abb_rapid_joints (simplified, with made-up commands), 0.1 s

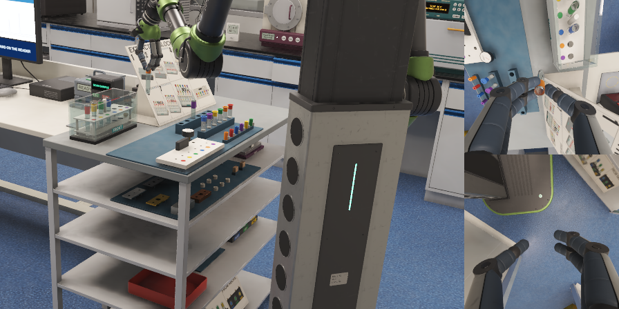R joints 1 -26 85 -1 -99 -1, 151 -223 713, 0 0 -100, 100 0 0, 39, tips 0 -29 145, 12 28 147, -12 28 147. L joints 6 24 95 -17 -83 -157, 643 316 1084, 0 0 -100, 84 55 0, 6, tips 0 12 145, 12 -10 147, -12 -11 147. Torso joints 758. Base. Camera -1176 649 1435, 89 -32 -33, -31 -95 7
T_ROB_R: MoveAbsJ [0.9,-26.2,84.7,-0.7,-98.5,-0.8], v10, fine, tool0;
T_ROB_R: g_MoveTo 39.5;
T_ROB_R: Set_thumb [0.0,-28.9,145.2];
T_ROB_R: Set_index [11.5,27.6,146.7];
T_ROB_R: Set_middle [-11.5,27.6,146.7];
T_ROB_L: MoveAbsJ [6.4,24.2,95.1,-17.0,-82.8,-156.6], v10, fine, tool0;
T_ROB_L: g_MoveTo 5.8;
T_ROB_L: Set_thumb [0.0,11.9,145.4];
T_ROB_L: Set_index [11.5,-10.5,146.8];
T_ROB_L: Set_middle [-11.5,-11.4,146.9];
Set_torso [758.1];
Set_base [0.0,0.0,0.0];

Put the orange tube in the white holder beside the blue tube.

T_ROB_R: MoveAbsJ [0.8,-26.2,84.8,-0.7,-98.5,-0.7], v10, fine, tool0;
T_ROB_R: g_MoveTo 39.6;
T_ROB_R: Set_thumb [0.0,-28.7,145.5];
T_ROB_L: MoveAbsJ [12.9,29.0,90.3,-13.4,-81.4,-161.6], v400, fine, tool0;
T_ROB_L: g_MoveTo 0.0;
T_ROB_L: Set_thumb [0.0,6.6,143.5];
T_ROB_L: Set_index [11.5,-7.6,145.2];
T_ROB_L: Set_middle [-11.5,-5.8,144.8];
Set_base [0.1,0.0,0.0];
